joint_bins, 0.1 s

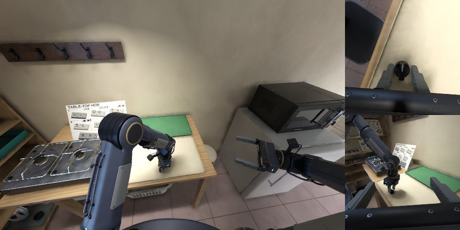R joints 59 7 13 113 58 92 44, 364 -278 314, 41 90 -12, 91 -41 3, 110. L joints -31 51 -13 100 159 -49 157, 423 76 34, -10 18 -98, 89 45 -1, 34. Torso joints 500. Base. Camera 59 0 727, 79 1 -61, 2 -100 0

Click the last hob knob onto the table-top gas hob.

128 128 128 128 128 128 128 255 128 128 128 128 128 128 128 0 128 128 128 128
